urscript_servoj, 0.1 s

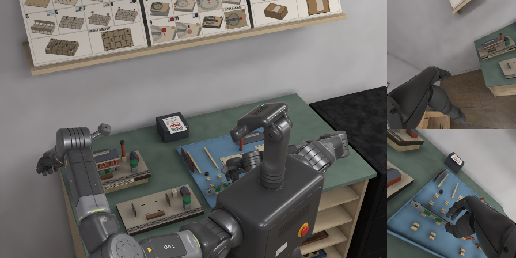R joints 23 66 -53 129 14 -78 86, 372 -307 52, 7 -3 -100, 92 -39 7, 14, tips 15 32 125, 23 61 126, 6 62 125, -10 40 66, -21 39 60. L joints 5 119 25 101 112 -76 23, 381 395 501, 0 0 -100, -100 0 0, 96, tips 15 12 123, 21 -106 124, 4 -106 125, -13 -107 122, -28 -104 102. Torso joints 394. Base. Camera -587 888 1454, 56 -57 -60, -71 -71 1
servoj([0.3972, 1.1529, -0.9308, 2.2524, 0.2379, -1.3645, 1.5036]) # right
rq_move(218) # right
set_thumb([0.015, 0.032, 0.125]) # right
set_index([0.023, 0.061, 0.126]) # right
set_middle([0.006, 0.062, 0.125]) # right
set_ring([-0.010, 0.040, 0.066]) # right
set_little([-0.021, 0.039, 0.060]) # right
servoj([0.0863, 2.0743, 0.4359, 1.7678, 1.9627, -1.3259, 0.3943]) # left
rq_move(0) # left
set_thumb([0.015, 0.012, 0.123]) # left
set_index([0.021, -0.106, 0.124]) # left
set_middle([0.004, -0.106, 0.125]) # left
set_ring([-0.013, -0.107, 0.122]) # left
set_little([-0.028, -0.104, 0.102]) # left
set_torso([0.394])
set_base([0.000, 0.000, 0.0000])

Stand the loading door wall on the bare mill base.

servoj([0.3813, 1.1343, -0.9470, 2.2255, 0.2031, -1.3520, 1.5206]) # right
servoj([0.0865, 2.0735, 0.4352, 1.7689, 1.9616, -1.3255, 0.3947]) # left
set_base([0.000, 0.000, -0.0001])
